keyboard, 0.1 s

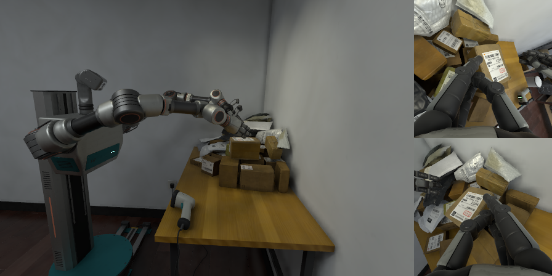R 188 184 1021, 67 42 61, 59 21 -78, 0, tips 0 21 138, 23 9 155, 0 29 157, -23 9 155. L 189 169 1230, 54 63 -55, -36 -42 -83, 0, tips 0 -23 137, 23 -9 155, 0 -33 157, -23 -9 155. Base. Camera 474, 1 21 98, 100 -2 0

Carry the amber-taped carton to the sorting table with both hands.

R> d3 f3 w1 i1 e1 thumb 0 2 -1 middle 0 -3 0 L> d4 f3 s3
